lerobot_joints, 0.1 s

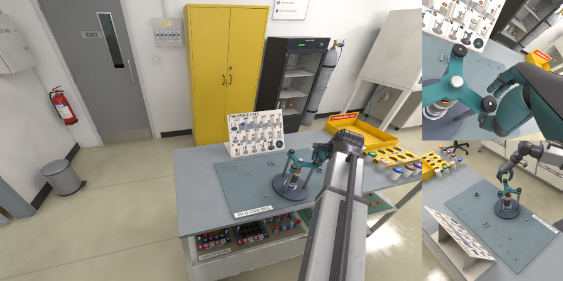R joints 30 106 123 10 -70 -16, 663 -302 222, -1 0 -100, 97 -24 0, 39, tips 16 21 122, 24 75 123, 6 75 123, -8 32 78, -18 32 70. Torso joints 609. Base. Camera 42 175 757, 82 5 -57, 5 -100 0
{"j1.pos": 29.9, "j2.pos": 105.7, "j3.pos": 123.3, "j4.pos": 9.9, "j5.pos": -70.3, "j6.pos": -16.4, "grip.pos": 42, "thumb_x.pos": 16.4, "thumb_y.pos": 21.0, "thumb_z.pos": 121.9, "index_x.pos": 23.6, "index_y.pos": 75.0, "index_z.pos": 123.1, "middle_x.pos": 6.2, "middle_y.pos": 74.9, "middle_z.pos": 122.6, "ring_x.pos": -8.3, "ring_y.pos": 31.6, "ring_z.pos": 78.3, "little_x.pos": -18.0, "little_y.pos": 32.4, "little_z.pos": 70.2, "t1.pos": 609.4, "forward.pos": 0.0, "left.pos": 0.0, "turn_left.pos": 0.0}

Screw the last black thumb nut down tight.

{"j1.pos": 29.9, "j2.pos": 105.7, "j3.pos": 123.3, "j4.pos": 9.9, "j5.pos": -70.3, "j6.pos": -16.4, "grip.pos": 41, "thumb_x.pos": 15.2, "thumb_y.pos": 22.1, "thumb_z.pos": 121.8, "index_x.pos": 23.6, "index_y.pos": 73.0, "index_z.pos": 123.1, "middle_x.pos": 6.2, "middle_y.pos": 73.4, "middle_z.pos": 122.6, "ring_x.pos": -8.4, "ring_y.pos": 30.8, "ring_z.pos": 77.1, "little_x.pos": -17.8, "little_y.pos": 32.6, "little_z.pos": 70.7, "t1.pos": 609.4, "forward.pos": -0.1, "left.pos": -0.1, "turn_left.pos": 0.0}
